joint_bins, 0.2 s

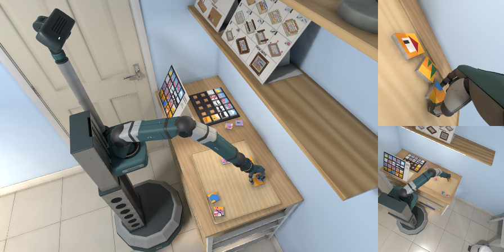R joints 28 66 72 0 -32, 692 -336 21, -1 -35 -94, 100 -4 0, 30, tips 15 15 125, 15 77 125, 7 44 73. Torso joints 677. Base. Camera 178 -784 1227, 19 62 -76, 93 -35 -6

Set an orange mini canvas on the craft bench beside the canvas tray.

128 120 132 132 128 39 128 129 127 128 127 128 128 128 127 128 128 128 128
